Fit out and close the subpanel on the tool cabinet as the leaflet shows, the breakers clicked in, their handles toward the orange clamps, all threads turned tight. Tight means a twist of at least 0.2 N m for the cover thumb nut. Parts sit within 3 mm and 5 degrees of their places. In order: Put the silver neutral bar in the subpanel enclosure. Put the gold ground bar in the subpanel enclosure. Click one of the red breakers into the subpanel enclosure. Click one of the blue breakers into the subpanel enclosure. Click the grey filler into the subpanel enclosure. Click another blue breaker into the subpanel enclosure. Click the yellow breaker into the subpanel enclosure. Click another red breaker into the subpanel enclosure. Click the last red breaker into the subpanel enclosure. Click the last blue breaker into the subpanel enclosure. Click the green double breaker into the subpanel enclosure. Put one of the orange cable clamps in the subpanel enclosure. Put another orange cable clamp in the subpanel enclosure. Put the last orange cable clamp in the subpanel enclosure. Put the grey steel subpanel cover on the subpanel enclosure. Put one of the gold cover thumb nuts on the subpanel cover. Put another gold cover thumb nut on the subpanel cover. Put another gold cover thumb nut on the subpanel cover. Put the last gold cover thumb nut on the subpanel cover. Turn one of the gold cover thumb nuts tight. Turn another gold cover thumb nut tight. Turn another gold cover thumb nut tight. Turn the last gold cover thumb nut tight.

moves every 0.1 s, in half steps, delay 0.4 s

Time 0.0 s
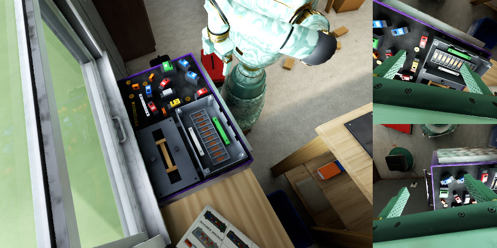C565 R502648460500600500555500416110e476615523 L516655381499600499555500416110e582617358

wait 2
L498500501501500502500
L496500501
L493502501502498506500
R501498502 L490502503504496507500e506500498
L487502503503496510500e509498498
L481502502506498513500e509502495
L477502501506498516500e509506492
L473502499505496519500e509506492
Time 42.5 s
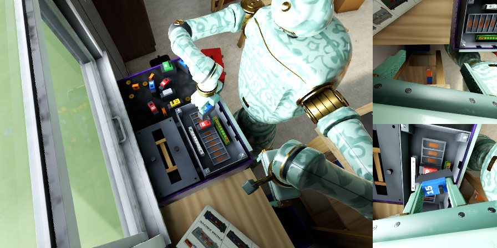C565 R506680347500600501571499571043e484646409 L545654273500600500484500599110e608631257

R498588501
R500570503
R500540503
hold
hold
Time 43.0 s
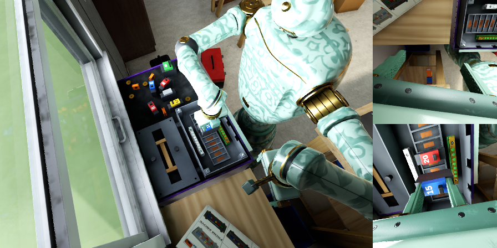C565 R509696333500600500592500539043e488657400 L545655273500600500484500599110e608631257

hold
hold
R498502507
R494504515
R493506516
R493504516
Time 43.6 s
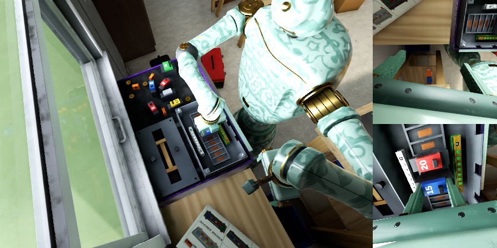C565 R509705333500600500592500539043e488664401 L545654273500600500484500599110e608631257

R496504511
R498504504
R500508500
R500512500
R501516502
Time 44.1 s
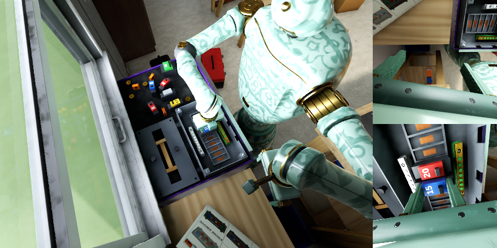C565 R507707337500600500592500539043e486665404 L545654273500600500484500599110e608631257

R501514502
R501508502
hold
hold
R500510500500498500500
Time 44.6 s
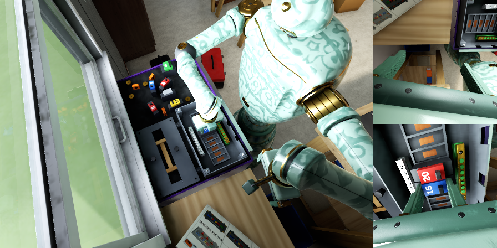C565 R507710337500600500592500539043e486667405 L545654273500600500484500599110e608631257

R500514500
R500520500
R500522500
R500508500e497492503
R500494500
R500492500
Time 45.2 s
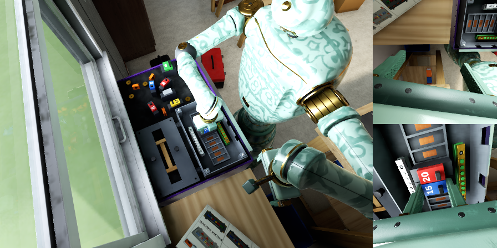C565 R507710337500600500592500540043e486667405 L545654273500600500484500599110e608631257

R500490500
hold
hold
R500492500500500500510
hold
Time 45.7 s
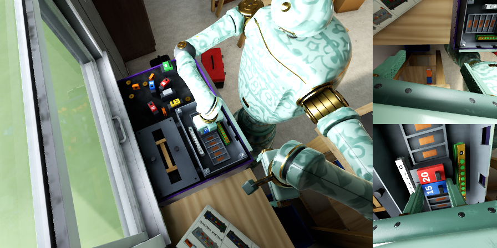C565 R507710337500600500592500540043e486666405 L545655273500600500484500599110e608631257

hold
hold
R501494502
R498460504
R492432512500500500509
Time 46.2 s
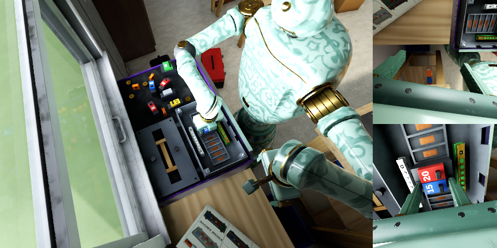C565 R507709337499600500592501540053e486665405 L545654273500600500484500599110e608631257

R466444541
R439474571502502499500
R421494586
R419504590
R421508589
R422508591
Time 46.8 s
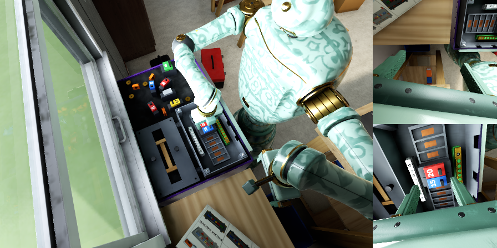C565 R504699340499600500592501540062e484658408 L546654273500600500484500599110e608631257

R419514590500502500500
R421520589
R425524585
R433522579
R441520567
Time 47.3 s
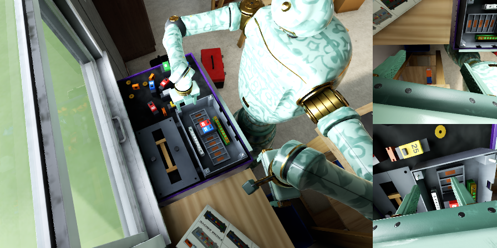C565 R483700363500600500592500539062e476657434 L545654273500600500484500599110e608631257

R452516555501502502500
R471510531
hold
hold
hold
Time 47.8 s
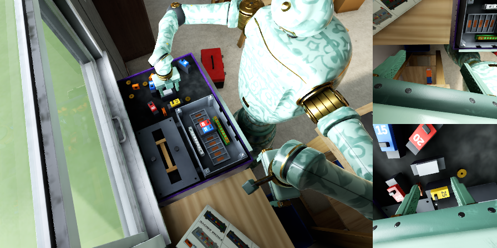C565 R464706385501600499592500539062e477659455 L545654273500600500484500599110e608631257

R501498502
hold
R501504502
R503516500
R503526500
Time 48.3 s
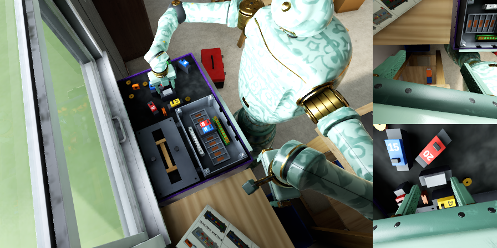C565 R460707388500600500593500538062e478659458 L545654273500600500484500599110e608631257

R503530500
R501528502
R501520502
R500512500
hold
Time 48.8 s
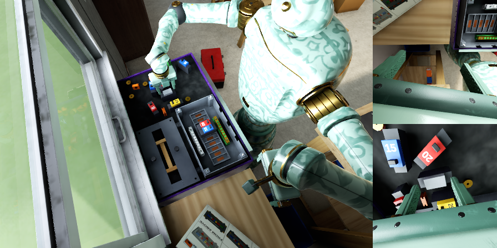C565 R460709389500600500593500538062e478661459 L545654273500600500484500599110e608631257

hold
R501500502500500500460
R501500502500500500460
R501500502500500500460
R500500500500500500490
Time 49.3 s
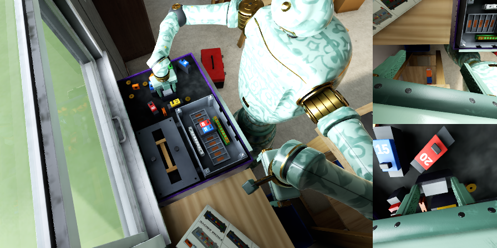C565 R461715389500600500593500538062e478664459 L545654273500600500484500599110e608631257

R500500500500500500490
R502500499500500500490
hold
R501500502
hold
hold
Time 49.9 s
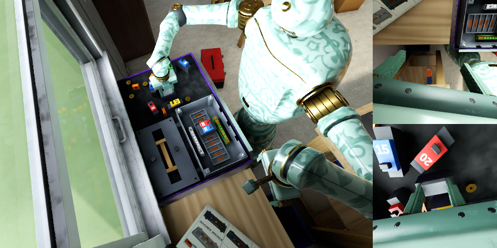C565 R461715389500600500593500538043e478664459 L545654273500600500484500599110e608631257

hold
R508466494
R515430487
R525408477
R534404469
R545412460
R557428450
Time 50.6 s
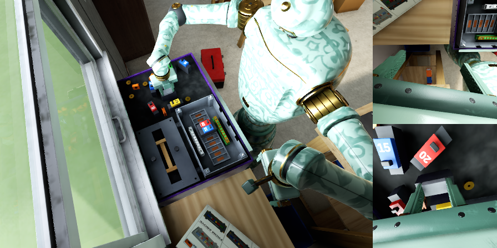C565 R461713388500600500593500538043e478663458 L545655273500600500484500599110e608631257

R568448438500498500500
R575460430
R578466428e502490421
R579466429499498498500
R579470429
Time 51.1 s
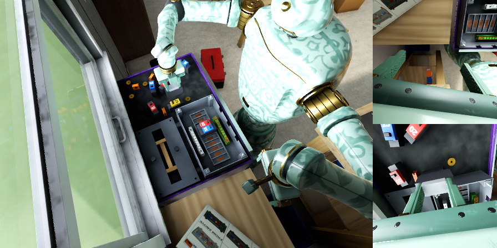C565 R473689378500600500593500538043e476650450 L545654273500600500484500599110e608631257

R576478432
R559520449
R536566468
R515590487
R503592497
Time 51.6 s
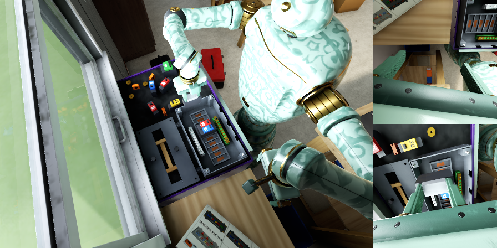C565 R494680358500600500592500539043e478645428 L545654273500600500484500599110e608631257

R501582502
R501566502
R500538500
hold
hold
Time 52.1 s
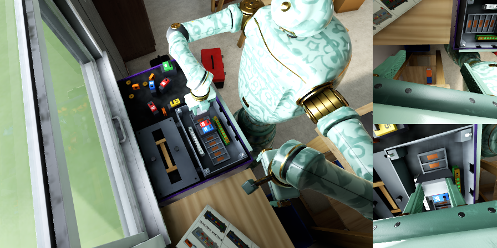C565 R500698352500600500592500539043e479656420 L545654273500600500484500599110e608631257

R501498502
hold
R503502495
R508504488
R510506484
R509506485501498502500
R505506491
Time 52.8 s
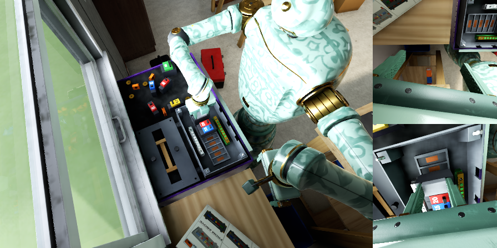C565 R501705352500600500592500539043e479662421 L545654273500600500484500599110e608631257

R502506499500500500500
R501510502
R501512502
R500514500
R500514500
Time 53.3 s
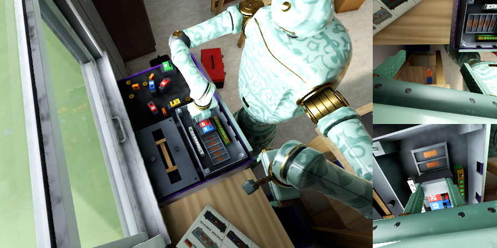C565 R502707349500600500592500540043e481663417 L545655273500600500484500599110e608631257

R501508502
hold
hold
R500510500
R500516500
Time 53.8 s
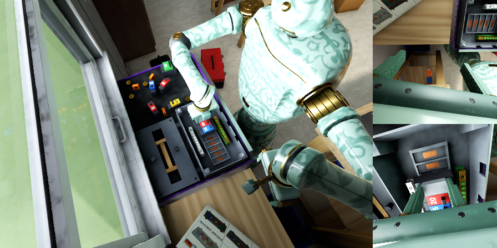C565 R502710349500600500592500540043e481665417 L545654273500600500484500599110e608631257

R501520502
R501520502
R501508502
R501494502
R501492502
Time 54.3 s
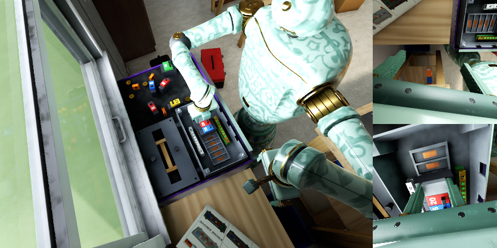C565 R502710349500600500592500540043e481665417 L546654273500600500484500599110e608631257

hold
hold
hold
R501492502500500500510
hold
